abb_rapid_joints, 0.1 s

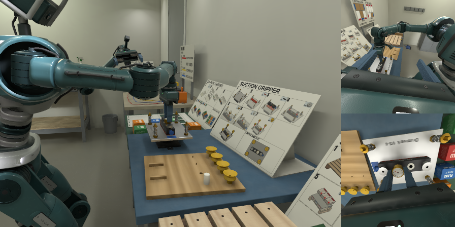R joints 83 30 -82 85 -97 94 -118, 518 -133 119, 0 0 -100, 14 99 0, 30. L joints 51 38 -19 98 -55 85 -53, 434 126 351, -15 -96 -22, -97 18 -14, 110. Torso joints 405. Base. Camera 106 -963 386, 44 86 -26, 89 -45 1
T_ROB_R: MoveAbsJ [82.9,29.7,-81.8,84.8,-96.6,94.1,-117.6], vmax, fine, tool0;
T_ROB_R: g_MoveTo 30.0;
T_ROB_L: MoveAbsJ [51.3,38.2,-18.7,98.1,-54.6,85.4,-52.8], vmax, fine, tool0;
T_ROB_L: g_MoveTo 110.0;
Set_torso [405.3];
Set_base [0.0,0.0,0.0];

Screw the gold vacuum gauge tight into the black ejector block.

T_ROB_R: MoveAbsJ [82.1,29.6,-80.7,84.8,-97.3,94.7,-87.7], vmax, fine, tool0;
T_ROB_R: g_MoveTo 24.1;
Set_base [-0.3,-0.1,0.0];
